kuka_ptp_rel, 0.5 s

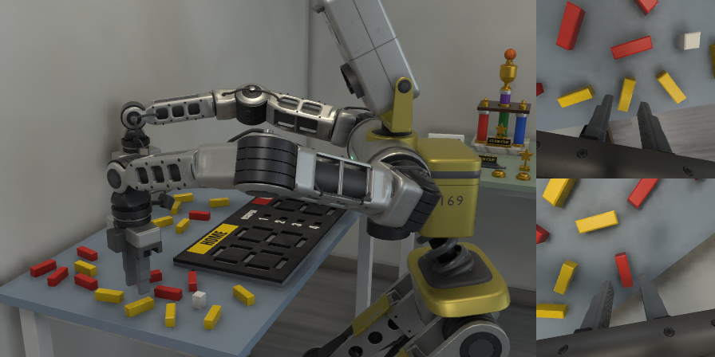R joints 104 19 -123 37 -59 84 -114, 616 -252 60, 0 0 -100, 80 61 0, 33. L joints 116 32 -125 79 -64 76 -101, 525 207 59, 0 -1 -100, -67 74 0, 33. Torso joints 232. Base. Camera 277 1219 592, 1 -95 -31, -100 -1 0

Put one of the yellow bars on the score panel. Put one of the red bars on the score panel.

R: PTP_REL {A1 -2.64, A2 1.28, A3 0.08, A4 2.86, A5 -0.90, A6 -4.17, A7 1.33}
L: PTP_REL {A1 -3.49, A2 -0.36, A3 -0.84, A4 0.02, A5 -2.16, A6 -2.99, A7 0.67}
